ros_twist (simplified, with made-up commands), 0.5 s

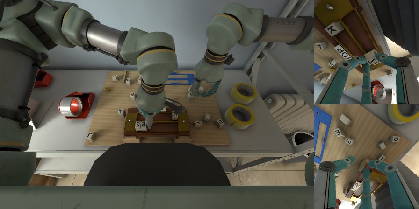R 427 -169 1040, 0 0 -100, -100 0 0, 29, tips 0 -39 146, 12 7 146, -12 7 146. L 327 28 1029, 0 12 -99, -100 0 0, 18, tips 0 33 146, 8 -5 146, -9 -4 146. Base. Head 0 54. Camera 99 -1 1416, 58 0 -81, 0 -100 0

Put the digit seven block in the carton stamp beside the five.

right_twist: {linear: {x: 0.000, y: 0.000, z: 0.000}, angular: {x: 0.00, y: 0.00, z: 0.00}}
right_gripper: {position: 0.028}
right_thumb: {thumb_x: 0.000, thumb_y: 0.000, thumb_z: 0.000}
right_index: {index_x: 0.000, index_y: 0.000, index_z: 0.000}
right_middle: {middle_x: 0.000, middle_y: 0.000, middle_z: 0.000}
left_twist: {linear: {x: -0.001, y: -0.002, z: -0.055}, angular: {x: 0.00, y: -0.01, z: -0.03}}
left_gripper: {position: 0.004}
left_thumb: {thumb_x: 0.000, thumb_y: 0.000, thumb_z: 0.000}
left_index: {index_x: 0.000, index_y: 0.000, index_z: 0.000}
left_middle: {middle_x: 0.000, middle_y: 0.000, middle_z: 0.000}
cmd_vel: {linear: {x: 0.000, y: 0.000}, angular: {z: 0.000}}
head: {pan: 0.00, tilt: 0.00}
